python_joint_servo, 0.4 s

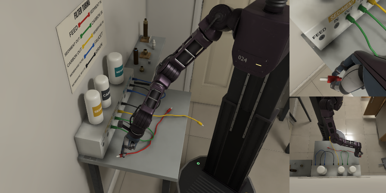R joints 26 30 -37 69 20 -70 168, 538 -280 915, 69 16 -71, -49 -62 -62, 3, tips 9 28 105, 16 48 107, 5 38 52, -8 36 47, -18 35 42. Torso joints 898. Base. Camera 984 239 1851, -56 -49 -67, -66 75 0
arm.servo_j([0.457, 0.515, -0.641, 1.205, 0.342, -1.218, 2.939])
arm.gripper.move(0.003)
arm.move_thumb(0.009, 0.028, 0.105)
arm.move_index(0.016, 0.048, 0.107)
arm.move_middle(0.005, 0.038, 0.052)
arm.move_ring(-0.008, 0.036, 0.047)
arm.move_little(-0.018, 0.035, 0.042)
torso.move(0.898)
base.move(0.000, 0.000, 0.000)

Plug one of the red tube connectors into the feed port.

arm.servo_j([0.399, 0.393, -0.314, 1.099, 0.127, -1.301, 3.015])
arm.gripper.move(0.000)
arm.move_thumb(0.017, 0.046, 0.099)
arm.move_index(0.016, 0.030, 0.099)
arm.move_ring(-0.009, 0.036, 0.047)
arm.move_little(-0.018, 0.035, 0.043)
